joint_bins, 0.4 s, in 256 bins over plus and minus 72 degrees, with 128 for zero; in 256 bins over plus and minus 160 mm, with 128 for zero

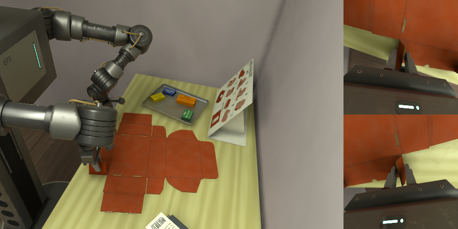R joints 86 -4 -124 119 -65 -28 24, 352 -40 51, 16 4 -99, 11 -99 -3, 22. L joints 84 18 -129 135 -67 -41 30, 327 191 50, 16 -1 -99, 11 -99 3, 22. Torso joints 781. Base. Camera 661 -691 917, -4 77 -64, 99 12 8

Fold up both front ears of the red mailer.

128 128 128 128 127 128 128 0 128 128 127 128 127 126 128 0 128 128 128 128
